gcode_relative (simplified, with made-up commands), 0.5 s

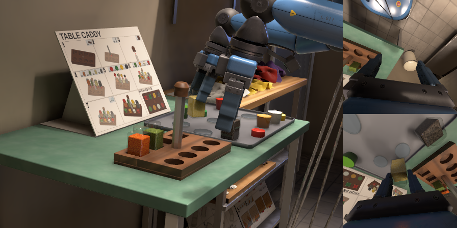R 461 -247 112, 25 21 -95, -67 74 -1, 41. L 267 238 174, 17 3 -98, -12 99 0, 94. Base. Camera 46 1284 422, 30 -93 -23, -94 -32 8

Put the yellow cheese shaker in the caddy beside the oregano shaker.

T1 G91 G1 X12.8 Y134.4 Z1.4 A0.3 B0.0 C24.0 S36.6
